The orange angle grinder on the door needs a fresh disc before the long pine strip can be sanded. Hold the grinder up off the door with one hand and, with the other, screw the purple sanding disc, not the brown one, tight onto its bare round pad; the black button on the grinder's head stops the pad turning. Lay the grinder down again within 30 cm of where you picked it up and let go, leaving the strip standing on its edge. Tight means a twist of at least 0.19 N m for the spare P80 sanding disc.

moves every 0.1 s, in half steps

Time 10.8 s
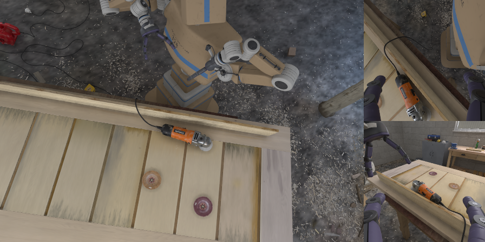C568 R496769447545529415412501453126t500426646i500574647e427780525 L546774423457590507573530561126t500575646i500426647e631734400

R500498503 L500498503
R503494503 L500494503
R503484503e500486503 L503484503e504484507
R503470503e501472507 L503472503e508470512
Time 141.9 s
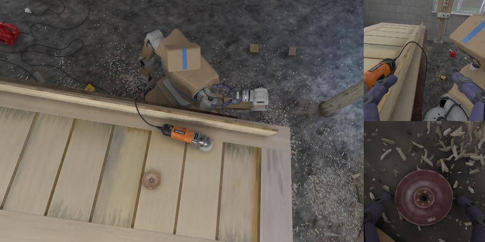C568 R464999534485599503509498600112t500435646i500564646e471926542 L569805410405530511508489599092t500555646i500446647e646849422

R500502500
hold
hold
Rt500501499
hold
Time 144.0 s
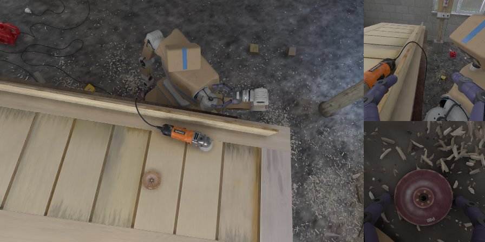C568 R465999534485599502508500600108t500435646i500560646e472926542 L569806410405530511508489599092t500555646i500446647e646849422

Rt500503500i500496501
Rt500507501i500490501
hold
Ri500490502
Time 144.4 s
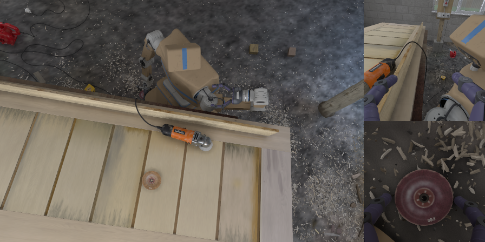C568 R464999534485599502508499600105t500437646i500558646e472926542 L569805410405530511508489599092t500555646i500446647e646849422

Rt500507501i500490501
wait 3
Rt500507501i500491501
Rt500509501i500487501
R499498499t500510501i500485501
Rt500510501i500485501
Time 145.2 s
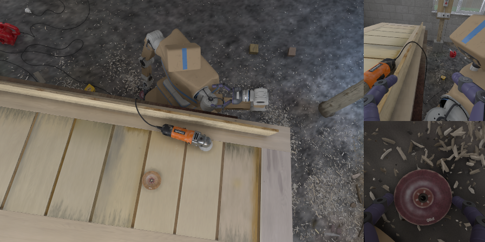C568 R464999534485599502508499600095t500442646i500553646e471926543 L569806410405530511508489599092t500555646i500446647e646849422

Rt500510501i500486501
R500498500
hold
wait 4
R500500500t500508500i500489500
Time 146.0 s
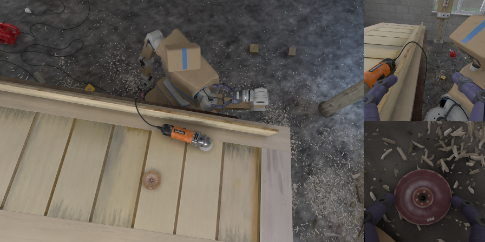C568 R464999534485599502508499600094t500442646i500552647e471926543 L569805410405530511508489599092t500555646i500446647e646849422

R499502499500500494500t500507500i500490500
R497502500499500490500t500506500i500491500
R499500501498502489500t500505501i500492501
R499500501498502489500
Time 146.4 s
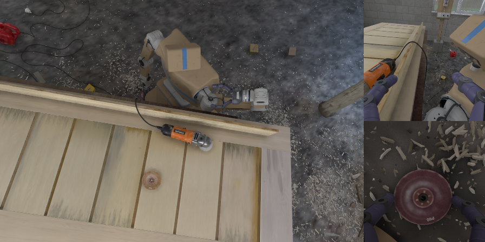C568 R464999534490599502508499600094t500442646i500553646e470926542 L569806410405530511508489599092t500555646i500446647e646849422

R499502501499500487500i500493501
R499502499498500489500
R500502500t500505501
R500500500
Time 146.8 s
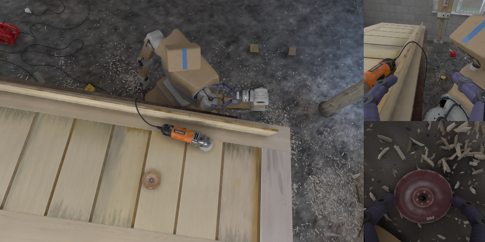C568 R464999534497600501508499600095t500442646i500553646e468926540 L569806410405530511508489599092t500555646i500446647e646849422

Ri500493501
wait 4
Rt500503500i500496500
Rt500501500i500499500
R501500499t500498500i500502500
Rt500496500i500504500
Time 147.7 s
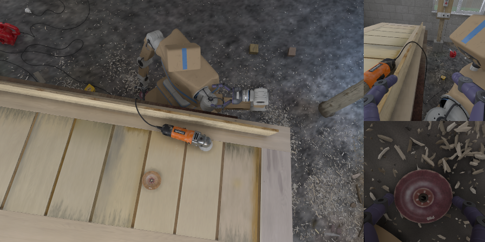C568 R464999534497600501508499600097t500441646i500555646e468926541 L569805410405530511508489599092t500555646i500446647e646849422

Rt500493500i500508500
Ri500509501
Rt500498500i500509500
Ri500509500
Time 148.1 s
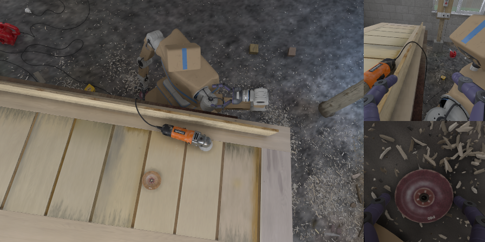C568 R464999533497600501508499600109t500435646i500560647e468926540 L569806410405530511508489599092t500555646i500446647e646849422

Rt500503500
Rt500503500i500502500
Rt500503500i500499500
Rt500506501i500495501
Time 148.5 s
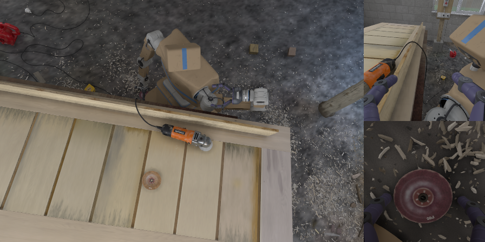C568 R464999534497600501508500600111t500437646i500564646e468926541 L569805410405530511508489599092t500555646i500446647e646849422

Rt500511502i500486503
Rt500516502i500478503
Rt500516502i500476503
Ri500478502
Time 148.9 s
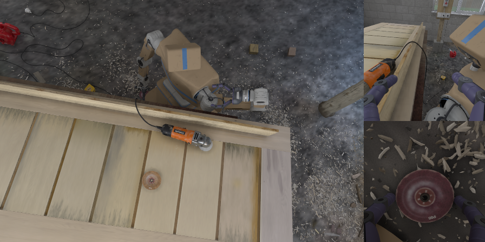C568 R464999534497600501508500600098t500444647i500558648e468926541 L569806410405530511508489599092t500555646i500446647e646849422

hold
Rt500506500i500490501
Rt500504500i500494500
Rt500503500i500496500
Rt500502500i500497500
Rt500504500i500493501
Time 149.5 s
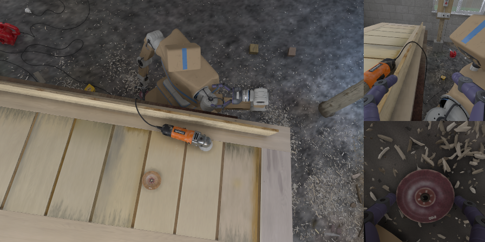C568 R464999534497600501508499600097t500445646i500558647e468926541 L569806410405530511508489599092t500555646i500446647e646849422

Rt500509500i500485501
Rt500512500i500480501
hold
Rt500513500i500479500
hold
Rt500513500
Rt500514500i500479500
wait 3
R500498500t500512500i500481501
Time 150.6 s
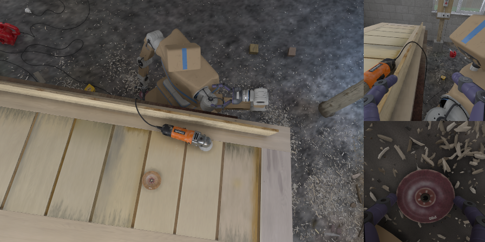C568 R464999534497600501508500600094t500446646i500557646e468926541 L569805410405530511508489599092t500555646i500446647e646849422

R500496500i500482501
Rt500511500
R499494499i500483501
R500492497t500510500
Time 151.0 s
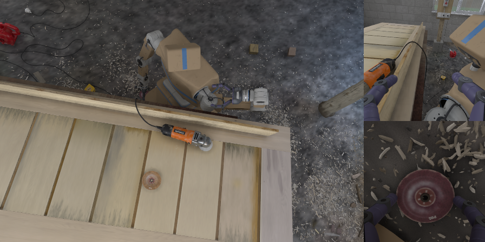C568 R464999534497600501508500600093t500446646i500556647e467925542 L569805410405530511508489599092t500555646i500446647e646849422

R500492500i500484501
R500492500
hold
R500496500
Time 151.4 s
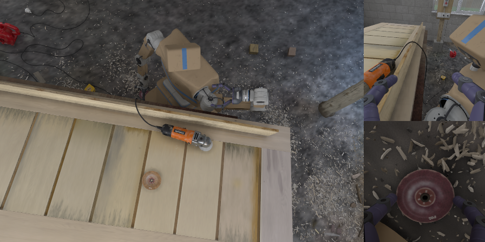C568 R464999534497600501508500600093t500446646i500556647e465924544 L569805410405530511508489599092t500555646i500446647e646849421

hold
hold
hold
R500496500
R500492500
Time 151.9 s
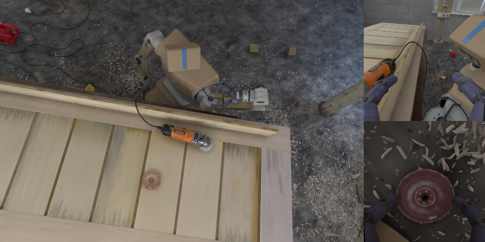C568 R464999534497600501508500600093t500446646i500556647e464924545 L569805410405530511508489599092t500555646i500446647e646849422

R500488500
R500484500
R500478500
R497472500
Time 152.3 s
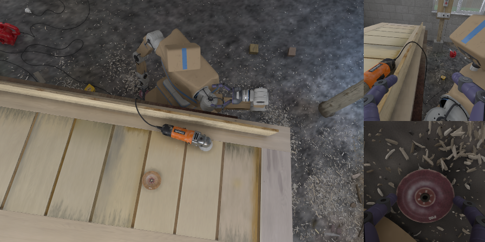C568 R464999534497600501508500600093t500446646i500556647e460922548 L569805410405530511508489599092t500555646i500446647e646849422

R497466500
R499466499
R499470499
R499476499
